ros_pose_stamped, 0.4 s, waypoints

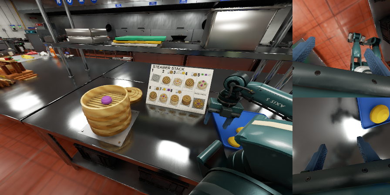R 207 -493 917, -4 3 -100, -81 -59 1, 68. L 372 403 1208, 0 0 -100, 0 -100 0, 110. Base. Head -32 34. Camera 104 -47 1283, 70 -44 -56, -53 -85 0
right_pose: {position: {x: 0.2070, y: -0.4926, z: 0.9167}, orientation: {x: -0.891, y: 0.454, z: 0.023, w: 0.006}}
right_gripper: {position: 0.0675}
left_pose: {position: {x: 0.3719, y: 0.4027, z: 1.2080}, orientation: {x: 1.000, y: 0.000, z: 0.000, w: 0.000}}
left_gripper: {position: 0.1100}
base: {forward: 0.0000, left: 0.0000, turn_left: 0.000}
head: {pan: -0.558, tilt: 0.594}

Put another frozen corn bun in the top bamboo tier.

right_pose: {position: {x: 0.1221, y: -0.5788, z: 0.8682}, orientation: {x: -0.909, y: 0.414, z: 0.040, w: 0.016}}
left_pose: {position: {x: 0.3719, y: 0.4026, z: 1.2081}, orientation: {x: 1.000, y: 0.000, z: 0.000, w: 0.000}}
base: {forward: -0.0001, left: -0.0001, turn_left: 0.000}
